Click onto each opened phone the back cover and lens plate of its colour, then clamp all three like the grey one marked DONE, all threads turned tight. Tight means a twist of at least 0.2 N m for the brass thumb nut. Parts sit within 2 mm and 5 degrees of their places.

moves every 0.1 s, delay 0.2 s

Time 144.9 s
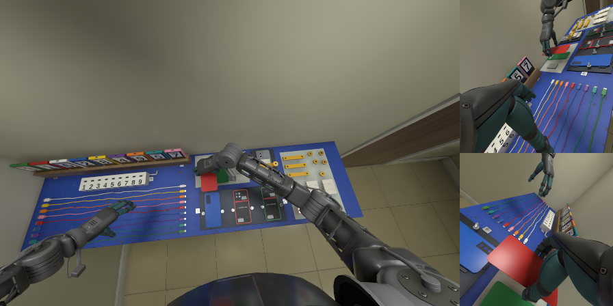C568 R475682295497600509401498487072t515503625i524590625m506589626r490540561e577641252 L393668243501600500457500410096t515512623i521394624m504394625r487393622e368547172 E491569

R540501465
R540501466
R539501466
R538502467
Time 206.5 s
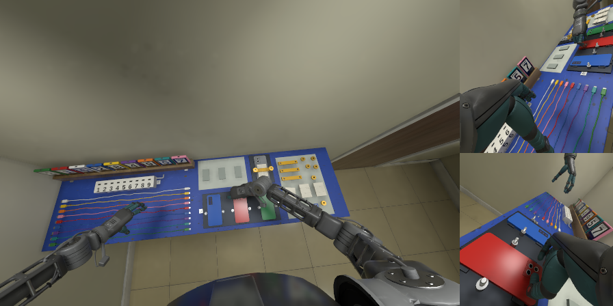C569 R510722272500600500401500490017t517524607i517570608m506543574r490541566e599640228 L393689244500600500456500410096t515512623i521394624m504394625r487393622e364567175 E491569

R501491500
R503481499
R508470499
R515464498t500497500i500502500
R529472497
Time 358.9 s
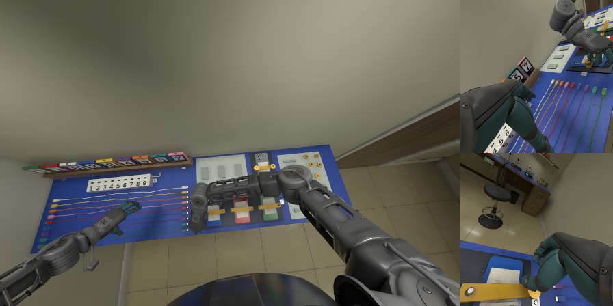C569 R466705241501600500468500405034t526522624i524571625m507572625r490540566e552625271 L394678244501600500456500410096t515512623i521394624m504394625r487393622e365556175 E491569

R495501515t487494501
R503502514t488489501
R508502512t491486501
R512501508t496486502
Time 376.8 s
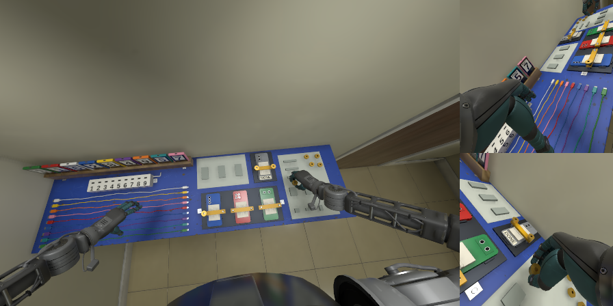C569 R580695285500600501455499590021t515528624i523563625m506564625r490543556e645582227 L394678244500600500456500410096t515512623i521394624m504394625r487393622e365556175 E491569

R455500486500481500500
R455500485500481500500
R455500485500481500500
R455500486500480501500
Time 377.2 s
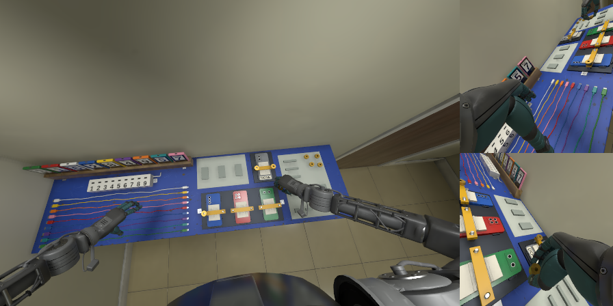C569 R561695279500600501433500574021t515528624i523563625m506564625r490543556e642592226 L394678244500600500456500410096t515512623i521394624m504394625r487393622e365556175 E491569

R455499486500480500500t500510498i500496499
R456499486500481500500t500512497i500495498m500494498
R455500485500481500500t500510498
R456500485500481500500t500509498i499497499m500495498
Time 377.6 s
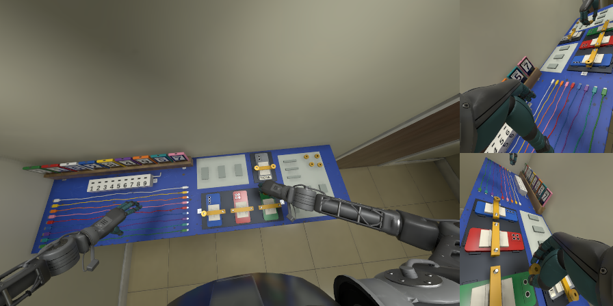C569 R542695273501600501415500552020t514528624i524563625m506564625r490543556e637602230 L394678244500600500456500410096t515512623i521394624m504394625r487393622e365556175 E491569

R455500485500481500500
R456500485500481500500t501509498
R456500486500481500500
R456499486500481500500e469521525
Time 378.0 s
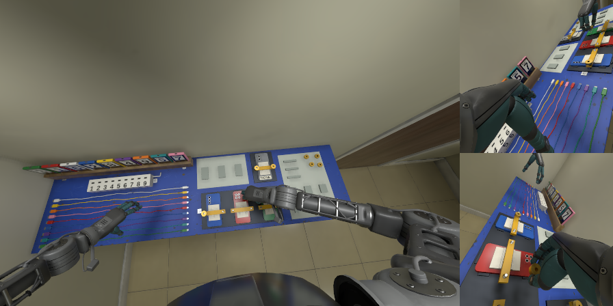C569 R523695267500600501404500527021t514528624i524563625m506564625r490543556e629614237 L394678244500600500456500410096t515512623i521394624m504394625r487393622e365556175 E491569

R455500485500481500500
R455500486500481500500
R458502486499483500500
R463506488499485500500t500510497i499496499
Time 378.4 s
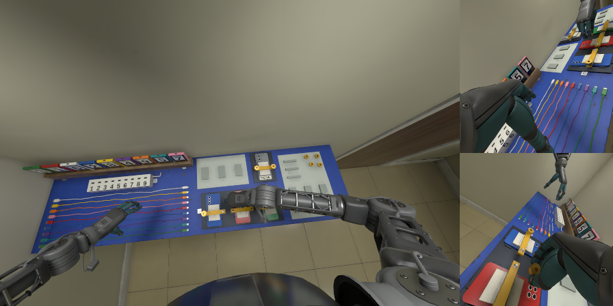C569 R504695261501600501400501500021t514528624i523563625m506564625r490543556e616623246 L394678244500600500456500410096t515512623i521394624m504394625r487393622e365556175 E491569

R473511491500488500500t500509497
R483514494500493500500t500509498
R492512497500497501500i500496499
hold
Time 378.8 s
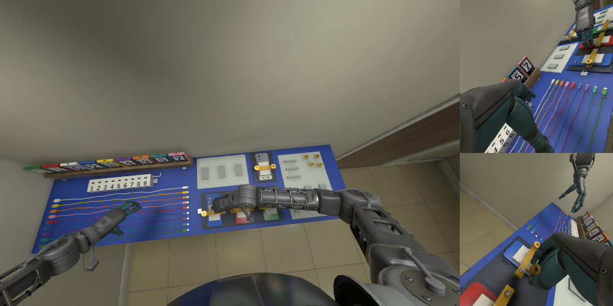C569 R490699256501600501402501479020t514528624i523563625m506564625r490543556e601629254 L394677244500600500456500410096t515512623i521394624m504394625r487393622e365556175 E491569

hold
R500500500500500500500
R500500500
R501501498t501511497i499496499m500494498
R504502493499500500500t501512497i499495499
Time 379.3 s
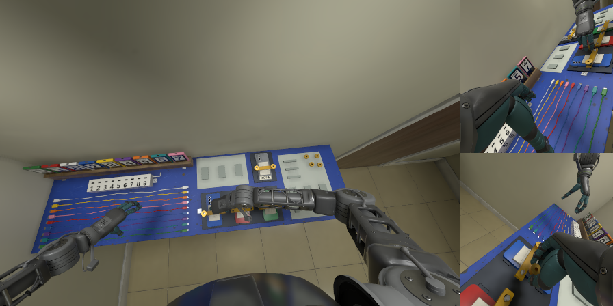C569 R489701256500600501403500478020t514528624i524563625m506564625r490543556e598631254 L394678244500600500456500410096t515512623i521394624m504394625r487393622e365556175 E491569

R505505490
R505507492m500493498
R503507496
R501506498
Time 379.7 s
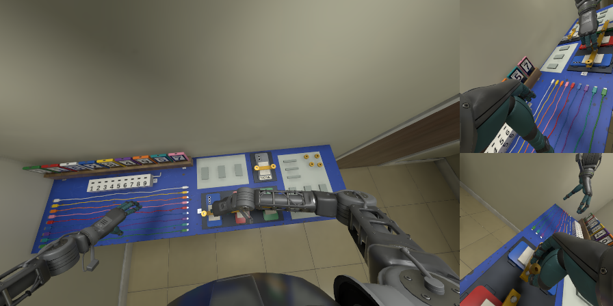C569 R490702253500600500403500478020t514529624i524562625m506564625r490543556e599631253 L394678244501600500456500410096t515512623i521394624m504394625r487393622e365556175 E491569

R500504499
hold
Rt501513496i499495498
Rt501514496i499494498m500492497
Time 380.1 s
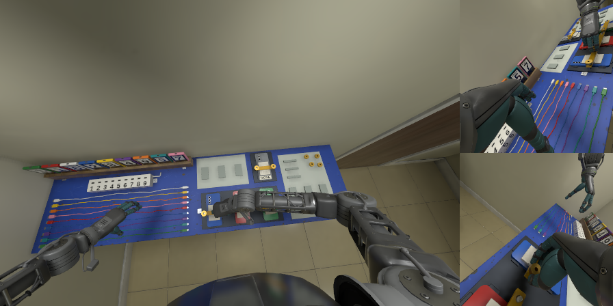C569 R491705252500600500403500478020t515528624i524562625m506564626r490543556e600631252 L394678244500600500456500410096t515512623i521394624m504394625r487393622e365556175 E491569

Rt501516496i499493498
R499500501500511500500t501514496i499494498
R498500501500531499500t500511497i499496498m500494497
R497500501500546500500t500513496i498495498m500493497
R497499502500553500500t500512497i499496499m500494498
R498498503501555500500t501516496i499495499m500494498
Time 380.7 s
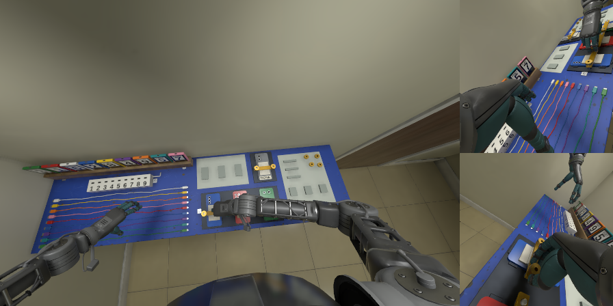C569 R491705252501600500400501506020t515528624i524562625m506563625r490543556e601634245 L394678244501600500456500410096t515512623i521394624m504394625r487393622e365556175 E491569

R499498503501556500500t502518495i499494499m500493498
R500499502501544500500t501512497i499496499m500495498
R500499501501505500500t500503499i500499499m500499499e497501493
R500499501501468500500t500498500i500502500m500501500
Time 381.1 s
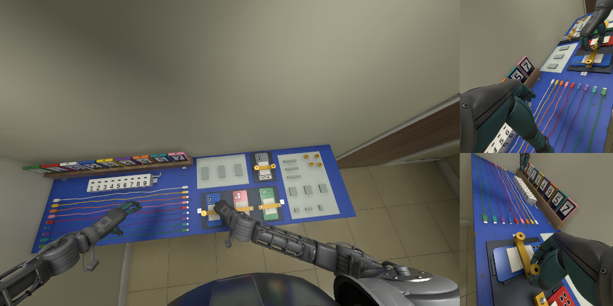C569 R491704252500600499433501574020t514528624i524562625m507564626r490543556e595643211 L394677244500600500456500410096t515512623i521394624m504394625r487393622e365556175 E491569

R502499501501451500500t501496500i500505500m500503500
R501499500500447500500t500494500i500507500m500508500r500500501
R500500500500447500500i500507500r500498505
R501500501499447500500t501498500r500499505
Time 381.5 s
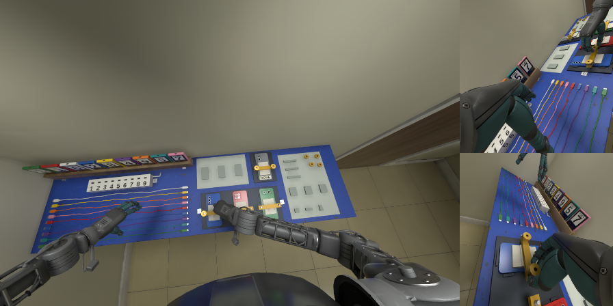C569 R491704252501600500409500541025t514525624i524565625m507566625r490543556e599641221 L394677244501600500456500410096t515512623i521394624m504394625r487393622e365556175 E491569

R501501500499447500500r500499505
R501500501499447501500r500499505
R500500501499447501500m499500500
R500499501499447500500r500499503
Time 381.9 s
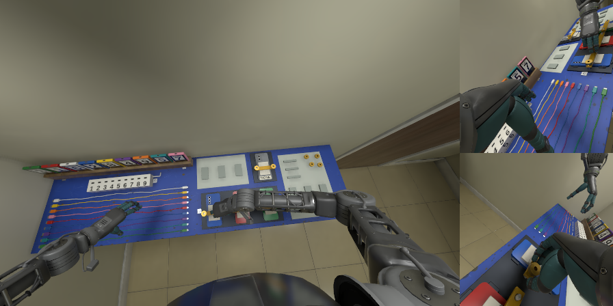C569 R491704252501600501406501467035t515522624i524571625m507572625r490542562e599631253 L394677244500600500456500410096t515512623i521394624m504394625r487393622e365556175 E491569

R499499500499447500500
R499499499498453500500r500500501
R500499499498472500500
hold
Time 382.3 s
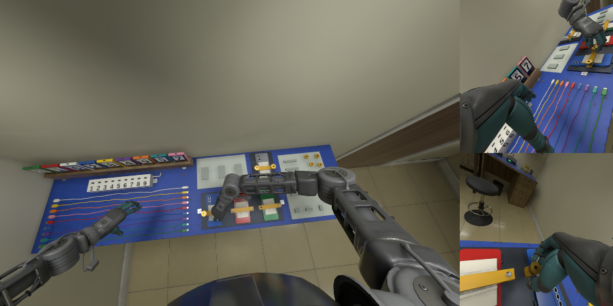C569 R491704253500600501454501411035t515522624i524571625m506572625r490540565e584625270 L394677244500600500456500410096t515512623i521394624m504394625r487393622e365556175 E491569

hold
hold
R496500493
R495501487
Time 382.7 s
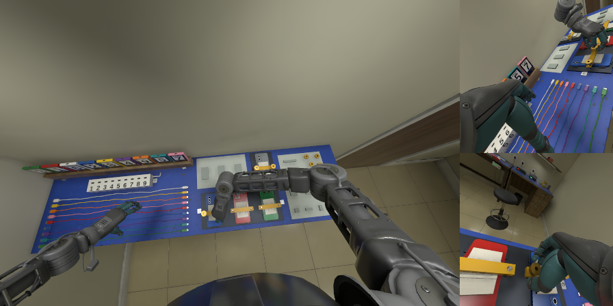C569 R491704252500600499468499405035t515522624i524571625m506572625r490541566e578624272 L394677244500600500456500410096t515512623i521394624m504394625r487393622e365556175 E491569

R500501486
R505500489t500503500
R506501488500499500500t500506500
R503501486t501509499
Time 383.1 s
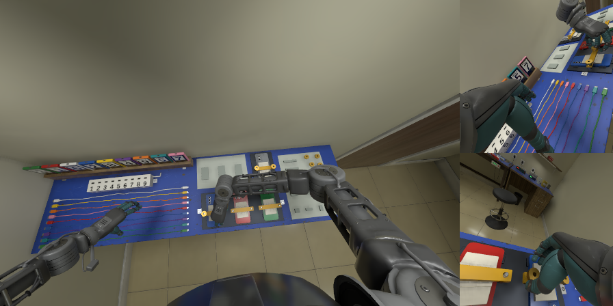C569 R491704249500600500468500405040t514517625i524571625m506572625r490541566e577625272 L394677245500600500456500410096t515512623i521394624m504394625r487393622e365556175 E491569

R498500486t501511499
R494500487t500514498
R488500491t498515498
R485500496t495514498
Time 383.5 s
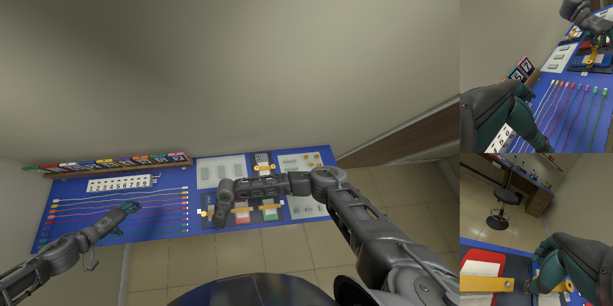C569 R492705245501600500468501405042t519515625i524571625m506572625r490541566e579625271 L394678244501600500456501410096t515512623i521394624m504394625r487393622e365556175 E491569

R484499503t492509498
R486499508t489503499
R491500512t491497500
R497501513t494493501
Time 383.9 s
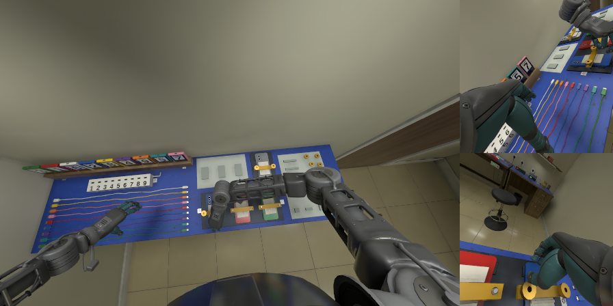C569 R487704243500600500468500405023t518533622i524571625m506572625r490541566e575626271 L394677244500600500456500410096t515512623i521394624m504394625r487393622e365556175 E491569

R503501511t497491502
R507501508t500491502
R511500505t502492502
R513500502t505492502
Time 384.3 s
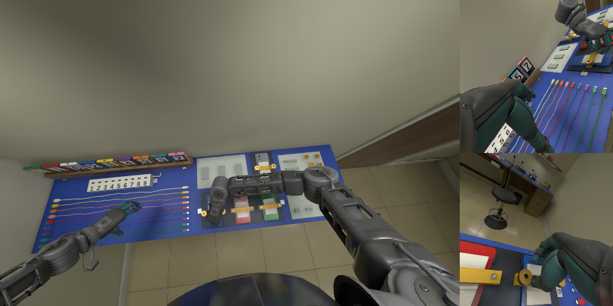C569 R486705248500600500469500405029t509528623i524571625m506572625r490541566e573626271 L394677244500600500456500410096t515512623i521394624m504394625r487393622e365556175 E491569

R514501497t507494501
R513501492t510497501
R509501488t510502500
R504501486t509506500
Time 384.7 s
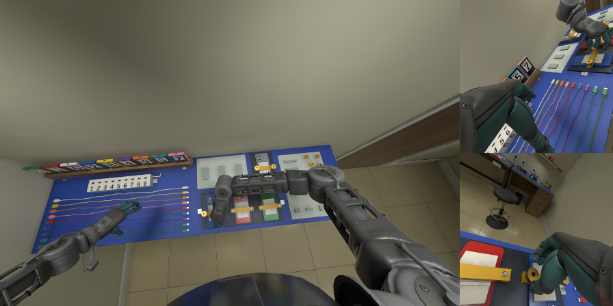C569 R490705249500600500469500405040t509516625i524571625m506572625r490541566e577625271 L394677245500600500456501410096t515512623i521394624m504394625r487393622e365556175 E491569

R498500487t506508499
R493500490t502510499
R489500494t498509499
R486500497t495509499
